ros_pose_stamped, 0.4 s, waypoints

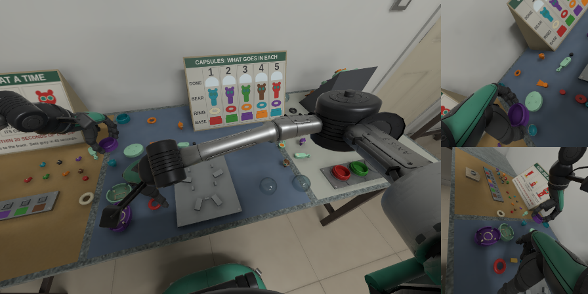R 372 106 72, 0 1 -100, 71 71 1, 70, tips 15 -12 123, 16 103 125, 6 44 77, -10 41 66, -21 39 60. L 561 226 96, 1 1 -100, -94 34 -1, 48, tips 15 -14 124, 24 -76 126, 7 -78 126, -10 -42 58, -22 -41 53. Base. Head -14 42. Camera 135 -20 492, 63 -18 -76, -24 -97 3
right_pose: {position: {x: 0.3719, y: 0.1057, z: 0.0721}, orientation: {x: 0.383, y: 0.924, z: 0.003, w: 0.000}}
right_gripper: {position: 0.0700}
right_thumb: {thumb_x: 0.0148, thumb_y: -0.0117, thumb_z: 0.1230}
right_index: {index_x: 0.0159, index_y: 0.1027, index_z: 0.1248}
right_middle: {middle_x: 0.0061, middle_y: 0.0437, middle_z: 0.0767}
right_ring: {ring_x: -0.0096, ring_y: 0.0407, ring_z: 0.0655}
right_little: {little_x: -0.0213, little_y: 0.0393, little_z: 0.0598}
left_pose: {position: {x: 0.5613, y: 0.2255, z: 0.0957}, orientation: {x: -0.575, y: 0.818, z: 0.000, w: 0.005}}
left_gripper: {position: 0.0482}
left_thumb: {thumb_x: 0.0149, thumb_y: -0.0137, thumb_z: 0.1242}
left_index: {index_x: 0.0238, index_y: -0.0761, index_z: 0.1255}
left_middle: {middle_x: 0.0066, middle_y: -0.0776, middle_z: 0.1256}
left_ring: {ring_x: -0.0099, ring_y: -0.0415, ring_z: 0.0584}
left_little: {little_x: -0.0215, little_y: -0.0406, little_z: 0.0532}
base: {forward: 0.0000, left: 0.0000, turn_left: 0.000}
head: {pan: -0.245, tilt: 0.734}

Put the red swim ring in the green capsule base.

right_pose: {position: {x: 0.3722, y: 0.1057, z: 0.0707}, orientation: {x: 0.383, y: 0.924, z: 0.003, w: 0.000}}
right_gripper: {position: 0.0674}
right_thumb: {thumb_x: 0.0148, thumb_y: -0.0050, thumb_z: 0.1249}
right_index: {index_x: 0.0154, index_y: 0.1035, index_z: 0.1248}
right_middle: {middle_x: 0.0062, middle_y: 0.0438, middle_z: 0.0740}
right_ring: {ring_x: -0.0096, ring_y: 0.0408, ring_z: 0.0650}
right_little: {little_x: -0.0211, little_y: 0.0393, little_z: 0.0598}
left_pose: {position: {x: 0.5612, y: 0.2254, z: 0.0958}, orientation: {x: -0.575, y: 0.818, z: 0.000, w: 0.005}}
left_gripper: {position: 0.0334}
left_thumb: {thumb_x: 0.0152, thumb_y: -0.0203, thumb_z: 0.1242}
left_index: {index_x: 0.0236, index_y: -0.0733, index_z: 0.1246}
left_middle: {middle_x: 0.0066, middle_y: -0.0749, middle_z: 0.1243}
left_ring: {ring_x: -0.0104, ring_y: -0.0412, ring_z: 0.0589}
left_little: {little_x: -0.0211, little_y: -0.0406, little_z: 0.0532}
base: {forward: 0.0000, left: 0.0001, turn_left: 0.000}
